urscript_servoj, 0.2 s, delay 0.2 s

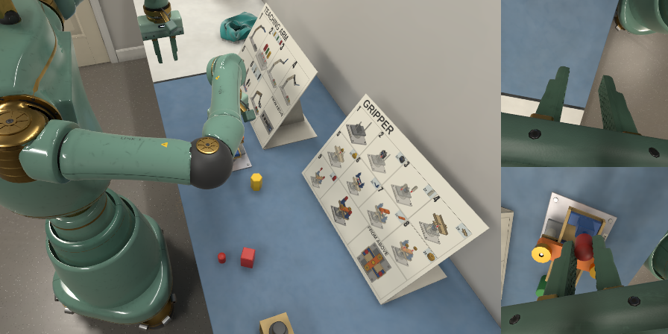R joints 93 25 -90 98 -130 106 95, 481 -81 146, -1 0 -100, -83 -56 1, 18. L joints 106 48 -84 130 140 -119 33, 373 174 259, 0 1 -100, -100 0 0, 33. Torso joints 287. Base. Camera 316 -755 847, 20 61 -77, 95 -31 0
servoj([1.6146, 0.4385, -1.5774, 1.7133, -2.2705, 1.8554, 1.6667]) # right
rq_move(212) # right
servoj([1.8454, 0.8305, -1.4595, 2.2678, 2.4454, -2.0692, 0.5754]) # left
rq_move(178) # left
set_torso([0.287])
set_base([0.000, 0.000, 0.0000])

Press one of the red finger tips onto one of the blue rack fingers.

servoj([1.6083, 0.4329, -1.5790, 1.7094, -2.2715, 1.8524, 1.6700]) # right
rq_move(231) # right
servoj([1.8460, 0.8304, -1.4592, 2.2665, 2.4464, -2.0698, 0.5747]) # left
set_base([0.000, 0.000, 0.0001])
